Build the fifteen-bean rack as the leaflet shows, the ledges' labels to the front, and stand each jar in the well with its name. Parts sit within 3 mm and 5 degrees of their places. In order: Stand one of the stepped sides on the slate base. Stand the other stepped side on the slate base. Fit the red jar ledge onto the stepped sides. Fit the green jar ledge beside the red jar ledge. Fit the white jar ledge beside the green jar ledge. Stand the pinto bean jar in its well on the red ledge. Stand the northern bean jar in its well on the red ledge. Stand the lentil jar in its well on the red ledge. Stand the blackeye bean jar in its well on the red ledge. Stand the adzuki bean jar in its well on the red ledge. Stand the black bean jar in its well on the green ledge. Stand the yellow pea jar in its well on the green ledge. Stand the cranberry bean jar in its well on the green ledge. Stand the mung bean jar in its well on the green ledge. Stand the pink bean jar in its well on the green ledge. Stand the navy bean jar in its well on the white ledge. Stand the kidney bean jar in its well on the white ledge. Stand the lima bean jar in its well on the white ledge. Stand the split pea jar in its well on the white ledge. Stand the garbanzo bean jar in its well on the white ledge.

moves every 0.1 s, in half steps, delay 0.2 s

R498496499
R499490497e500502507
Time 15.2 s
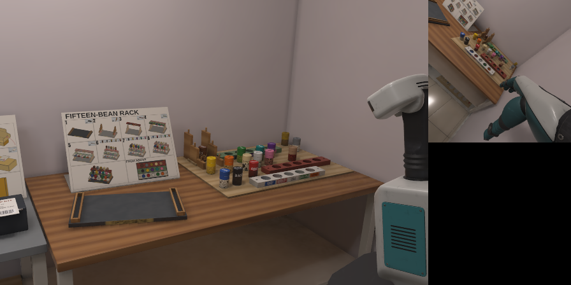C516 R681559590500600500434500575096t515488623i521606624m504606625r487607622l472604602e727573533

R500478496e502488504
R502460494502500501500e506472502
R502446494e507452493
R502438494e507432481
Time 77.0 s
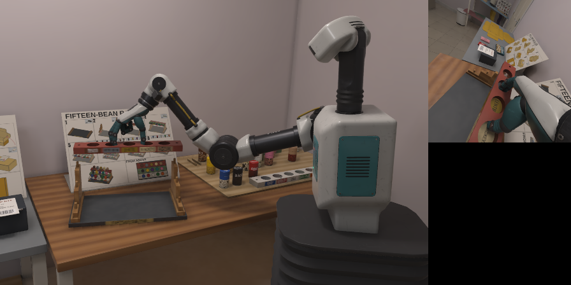C516 R433600579502599490402500479072t515504625i524590626m507591625r490542556l478542551e515599568

R499510504
hold
hold
hold
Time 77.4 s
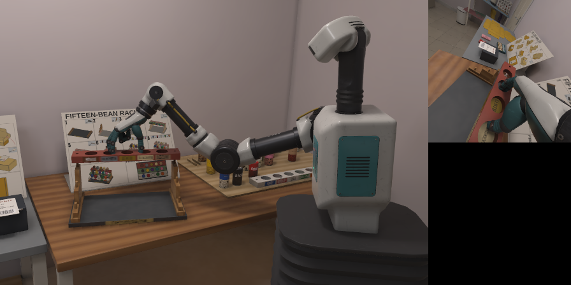C516 R431605579502599490402500479072t515504625i524590626m507591625r490542556l478542551e515601569

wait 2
R501494496
hold
R501494496
hold
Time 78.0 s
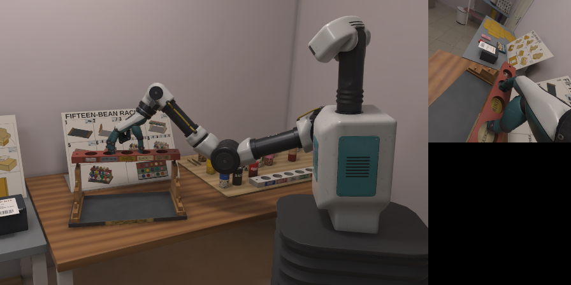C516 R431605579502599490402500479072t515504625i524590626m507591625r490542556l478542551e515601568

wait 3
R503494500497500500500
R504496501
R504500501
R503502497t502522499i502490500
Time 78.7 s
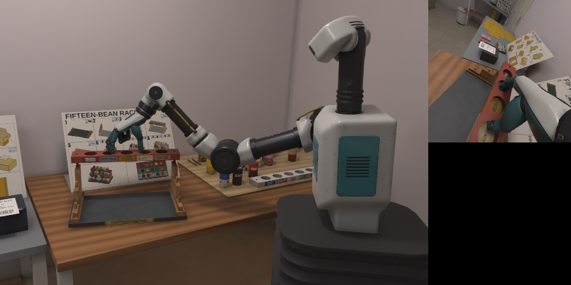C516 R431605579502599489402499479072t515504625i524590626m507591625r490542556l478542551e515601569

R501504496
R503506497
R503508497
R501508498
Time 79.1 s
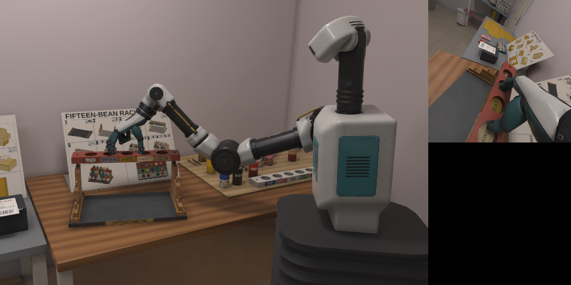C516 R431606579502599488402499479072t515504625i524590626m507591625r490542556l478542551e516602569

R501506498
R503506497
R504506498
R503506497
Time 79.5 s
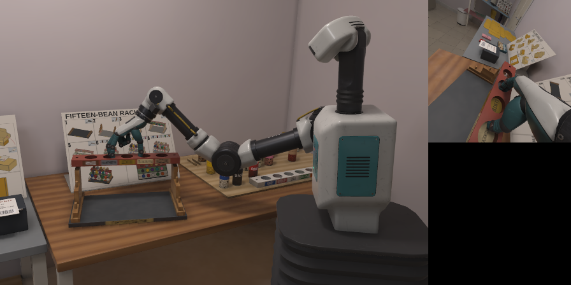C516 R431609579502599488402499478072t515504625i524590626m507591625r490542556l478542551e516603569

R503506497
R503504497
hold
hold
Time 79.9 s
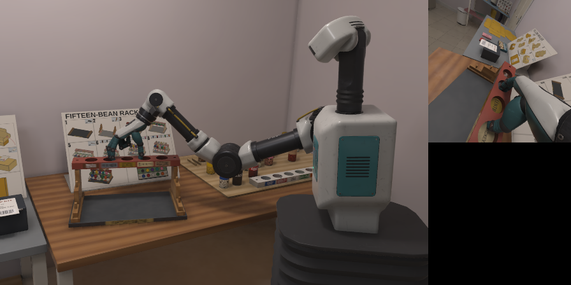C516 R431611579502599488402499478072t515504625i524590626m507591625r490542556l478542551e517604569

R501500498t501511500i501495500m498494500
Rt500499500i500499500m500499500
Rt500498500i500502500m500502500
Rt500496500i500504500m500505500
Rt500493500i501508500m499508500r500499502l500499501
Ri501509500m499509500r500497503l500498504
Ri500504500m499508500r500498506l500499503
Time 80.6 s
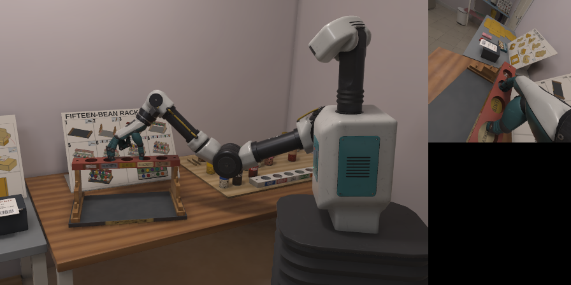C516 R431611579502599488402499478079t515499624i523593626m507593625r490542556l478542551e517604569

Rr500499504l501499505
R503488497r500500503l501499504
R503468497t500501500r500500502l501499504
R505440507501504498500m500499500r500500502l500500502
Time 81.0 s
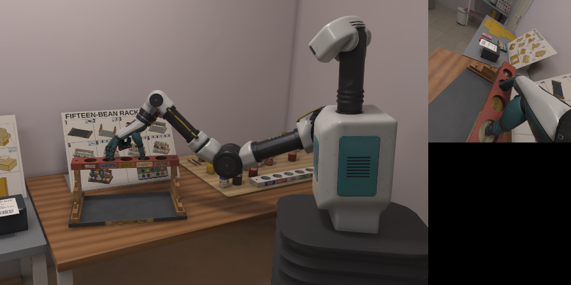C516 R431611579502599488402499479091t515494624i523599626m506601625r490540562l478540556e517604569

R512418523500512497500m500497500r500500502
R522422546500522497500t500499500i500501499m500498500r500500502l500500501
R530444565498532496500
R534468576497538495500i500501500
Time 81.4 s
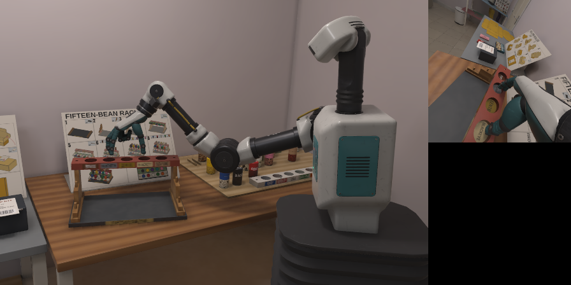C516 R432599582502599488401500484089t515495624i523599626m506600625r490540564l478539559e514597571

R534478579498540493500
R534482579499540494500
R534482576499538494500
R534482576498538493500r500500501
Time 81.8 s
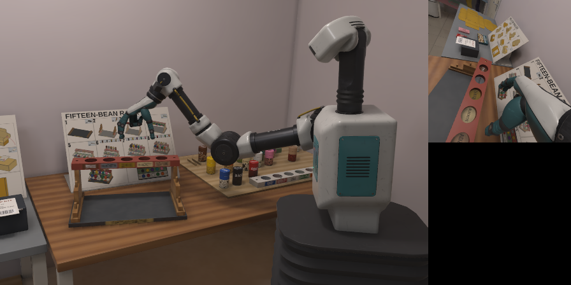C516 R439593598503599486401504510091t515494624i523600625m506600625r490540565l478539560e516596580

R534482576498540493500
R534482579499540494500
R535482577499538494500
R535482577499538494500
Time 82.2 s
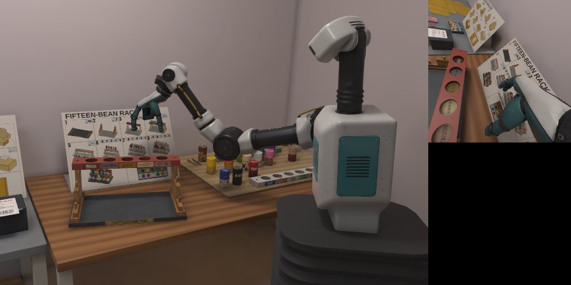C516 R445590614503599483408509538091t515494624i523600626m506600625r490540566l478539560e519593587

R535482577497540495500
R534482576497540495500
R534480576499540494500
R534480576499538494500
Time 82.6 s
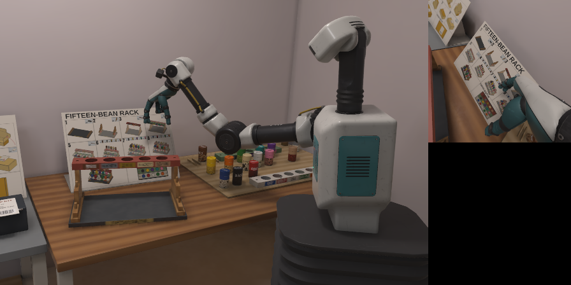C516 R452587631501598481422513561091t515494624i523600626m506600625r490540566l478539560e521588594

R535482577499538494500
R538486577499540494500
R540488575499540494500
R545494572499540494500
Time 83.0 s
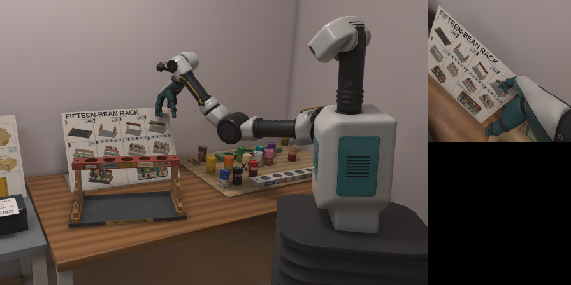C516 R458584647500598479442517580091t515494624i523600626m506600625r490540566l478539560e522581599

R550500568501540496500
R557508566503540497500
R562516563505538497500
R570526559505538497500
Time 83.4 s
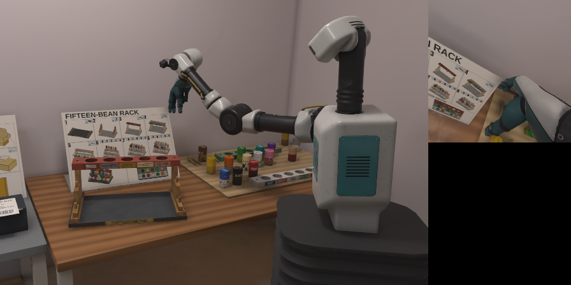C516 R467584663497598479468519593091t515494624i523600626m506600625r490540566l478539560e525577604

R577534554505540497500
R582542551507540498500
R588546550507540498500
R589546549507538498500
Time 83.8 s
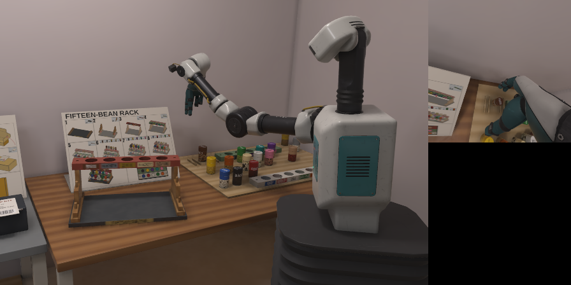C516 R481591675494598483495516599091t515494624i523600626m506600625r490540566l478539560e533585611

R586544549506538499500
R586546549506540499500
R586548549507540498500
R586546549505538497500
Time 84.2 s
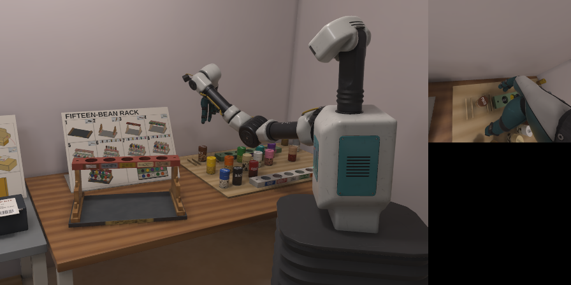C516 R499601687491599490523512597091t515494624i523600626m506600625r490540566l478539560e548594620

R586546549505538497500
R586546549507540498500
R585548548507540498500
R585546548507538498500
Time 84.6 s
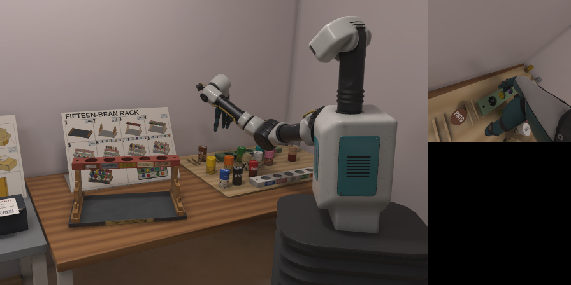C516 R516612698491600497549507587091t515494624i523600626m506600625r490540566l478539560e561597626

R588546547507538498500
R586546549507540498500
R586546549507540498500
R576542540506534499500
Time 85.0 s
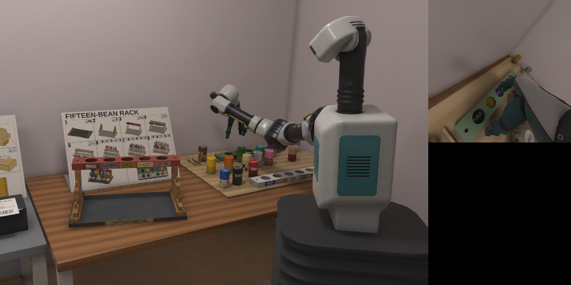C516 R533622709493600504571503570091t515494624i523600626m506600625r490540566l478539560e568596628

R559530529506526499500
R537518517504516498500
hold
R504498495501502498500
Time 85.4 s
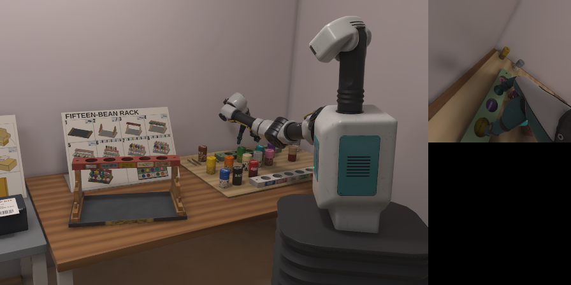C516 R547630718494599508585500552091t515494624i523600626m506600625r490540566l478539560e565594628

hold
R503496493
hold
hold
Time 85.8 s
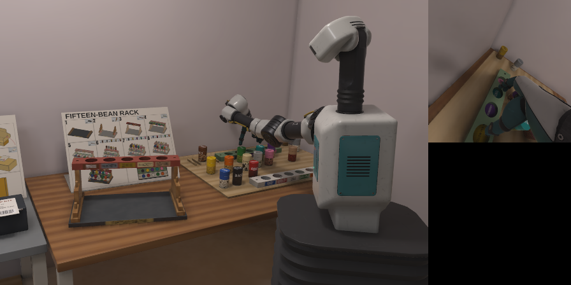C516 R548631719495599509586499551091t515494624i523600626m506600625r490540566l478539560e564593628

hold
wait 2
R505496491
hold
hold
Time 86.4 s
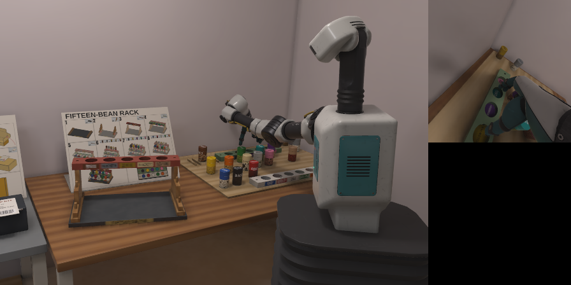C516 R548631719495599509586499551091t515494624i523600626m506600625r490540566l478539560e564594628

hold
R505510494
R505528494500500503500
R503542493
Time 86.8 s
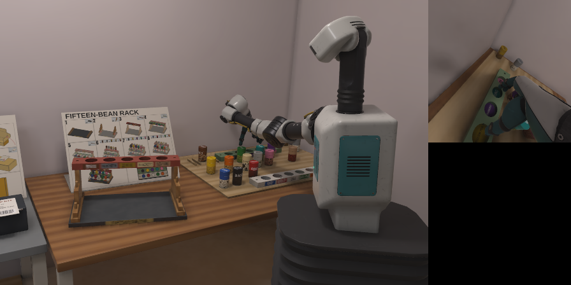C516 R548631718495599509586499551091t515494624i523600626m506600625r490540566l478539560e565594628

R503544493t500505500i500496500m500494500
R503534493
R503520493t500505500i500496500m500494500
R502506494t500504500i500496500m500494501
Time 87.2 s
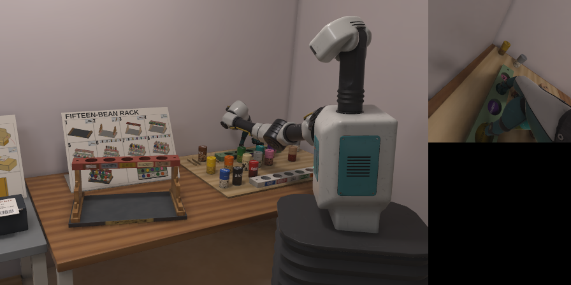C516 R548640718494599509586500551085t515497625i523597626m506597625r490540566l478539560e566597627

Rt500505500m500495500
Rt500505500i500496500m500495500
Rt500499500i500496500m501500500
Rt500504500i501500500m500498500
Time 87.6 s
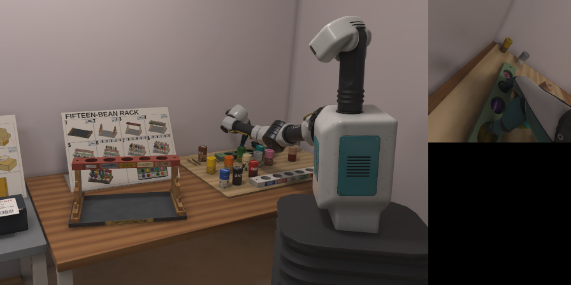C516 R548642718494599509586500551076t515501624i523592626m506591625r490540566l478539560e565598627

Rt501513501i500497501m500494500r500501498l500500498
Rt501522500i500493501m499490500r500500497l501500497
Rt501524499i499490500m499489499r500500497
Ri500489500m499489499r500500497l501501497
Rm499488499r500500497
R505496494r500500497l500500498
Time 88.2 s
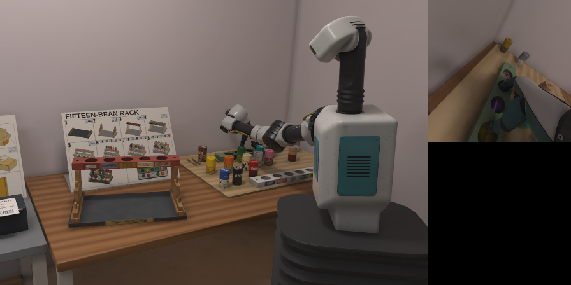C516 R548642718494599509586500551072t515504625i522591626m507591625r490540563l479539557e565598626

Rr500500497l500500498
hold
R505486494r500501497l500501498
R505466494
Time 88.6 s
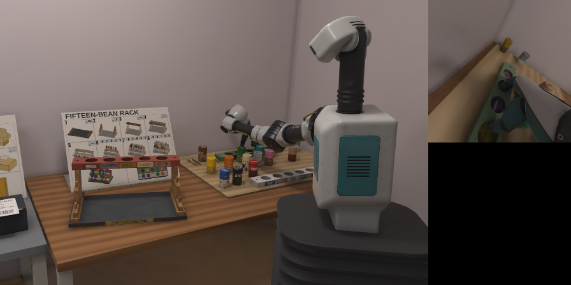C516 R548642718494599509586500551072t515504625i522591626m507590625r490540560l479540554e565598627

R504436495
R503408493r500501499l500501498
R503390493
R505382494
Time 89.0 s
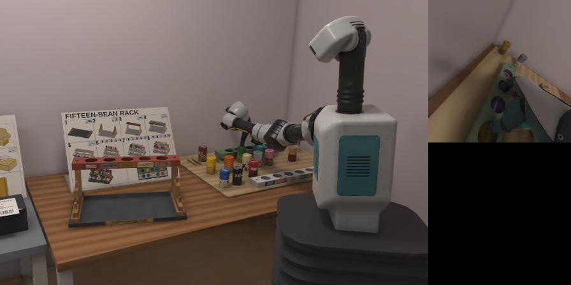C516 R548635718494599509586500551072t515504625i522591626m507590625r490541557l479541552e567595628

R499382492r499501499
R492384488500498500500
R466408475500494500500
R434446460498490499500
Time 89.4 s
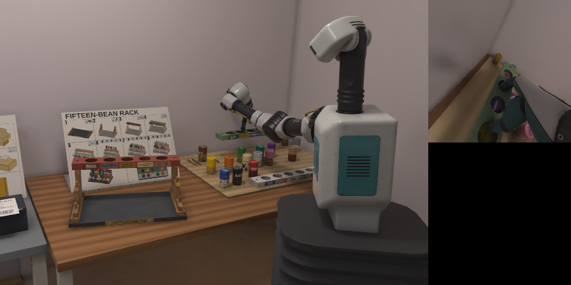C516 R547612718494599509586500551072t515504625i522591626m507590625r490542556l478542551e561585629

R409480450500486497500
R400498448500484497500
R403504445498484499500
R404502441498484499500
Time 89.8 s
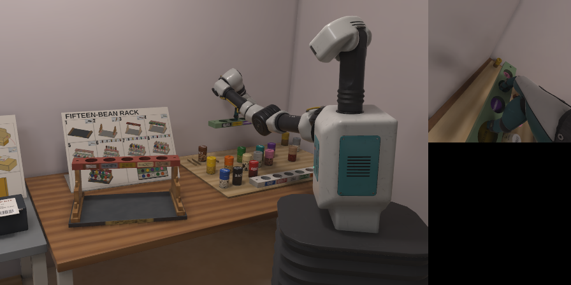C516 R533603711495600508582500558072t515504625i522591626m507590625r490542556l478542551e550583624

R408500439500486500500
R407498433500484500500
R411496431500484500500
R413494430499484502500
